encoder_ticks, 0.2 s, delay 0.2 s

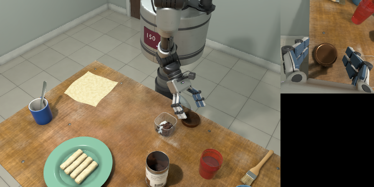R joints -29 79 124 145 64 -19, 305 305 60, 19 70 -69, 97 -25 0, 102. Torso joints 196. Camera 1008 580 867, -56 -45 -70, -62 79 -1
1719,2944,3463,3693,2775,1836,102,196

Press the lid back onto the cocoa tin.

1715,2953,3451,3694,2772,1841,102,196
